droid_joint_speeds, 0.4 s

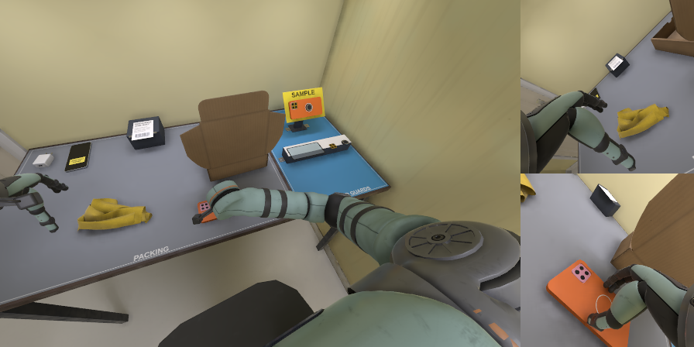R joints 38 28 -52 112 45 -115 109, 444 -76 22, 1 0 -100, 99 -12 1, 49, tips 13 8 104, 18 70 105, 4 70 105. L joints 65 80 -53 129 85 -89 95, 459 242 217, 0 0 -100, -100 0 0, 81, tips 13 10 103, 18 -89 104, 3 -90 105. Torso joints 272. Base. Camera 112 -34 575, 56 -30 -77, -43 -90 4

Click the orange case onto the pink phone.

[0.00, 0.00, -0.04, -0.07, -0.07, 0.11, -0.03, 0.38, 0.000, 0.000, 0.000, 0.000, 0.000, 0.000, -0.003, 0.001, 0.001, 0.00, -0.01, 0.00, -0.02, 0.00, 0.00, -0.01, 0.00, 0.000, 0.000, 0.000, 0.000, 0.000, 0.000, 0.000, 0.000, 0.000, -0.001, 0.000, 0.000, 0.000]
